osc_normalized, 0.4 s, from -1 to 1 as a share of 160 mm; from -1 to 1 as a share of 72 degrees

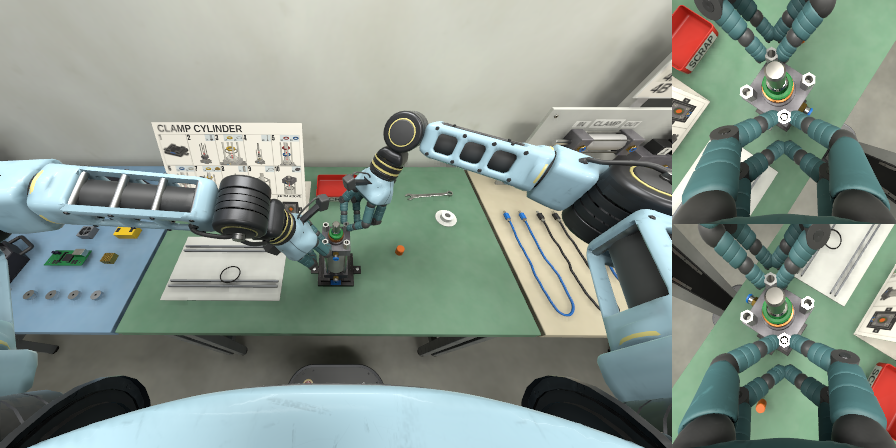R 440 -41 191, -25 38 -89, 84 54 0, 7, tips 19 -11 130, 19 12 130, -19 6 128, -19 -5 128. L 372 40 189, 24 -37 -90, -84 -54 0, 7, tips 19 12 130, 19 -11 131, -19 -5 129, -19 5 128. Base. Head 0 54. Camera 126 0 622, 58 0 -81, 0 -100 0

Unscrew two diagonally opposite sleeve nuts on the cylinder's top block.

[0.036, 0.059, -0.002, -0.001, 0.004, 0.458, 1.00, 0.001, -0.061, 0.034, 0.000, 0.098, 0.059, 0.000, 0.075, 0.047, 0.000, -0.076, 0.051, -0.033, -0.057, 0.000, -0.002, -0.002, 0.462, 1.00, 0.000, 0.069, 0.039, 0.000, -0.109, 0.063, 0.000, -0.083, 0.054, 0.000, 0.082, 0.054, 0.000, 0.000, 0.000, 0.000, 0.000]
